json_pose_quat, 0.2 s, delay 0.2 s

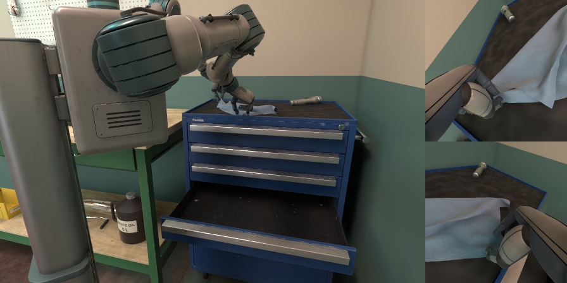R 570 267 406, 17 39 -91, 91 -42 -2, 12, tips 15 26 122, 15 70 123, 7 36 86, -8 31 78, -18 32 71. L 597 520 429, -2 -1 -100, -100 -1 2, 0, tips 16 -44 120, 17 -59 122, 7 -33 70, -8 -29 64, -17 -31 57. Camera -15 -597 606, 43 85 -30, 89 -46 -2
{"right": {"position": [0.570, 0.267, 0.406], "rotation": [0.122, -0.825, -0.523, -0.177], "gripper": 0.012, "thumb": [0.015, 0.026, 0.122], "index": [0.015, 0.070, 0.123], "middle": [0.007, 0.036, 0.086], "ring": [-0.008, 0.031, 0.078], "little": [-0.018, 0.032, 0.071]}, "left": {"position": [0.597, 0.520, 0.429], "rotation": [0.011, 0.710, -0.705, -0.002], "gripper": 0.000, "thumb": [0.016, -0.044, 0.120], "index": [0.017, -0.059, 0.122], "middle": [0.007, -0.033, 0.070], "ring": [-0.008, -0.029, 0.064], "little": [-0.017, -0.031, 0.057]}}

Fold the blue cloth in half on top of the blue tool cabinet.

{"right": {"position": [0.570, 0.267, 0.402], "gripper": 0.013, "index": [0.016, 0.071, 0.123]}, "left": {"thumb": [0.019, -0.069, 0.106], "index": [0.022, -0.030, 0.108], "middle": [0.007, -0.032, 0.070], "ring": [-0.009, -0.029, 0.063], "little": [-0.016, -0.031, 0.058]}}
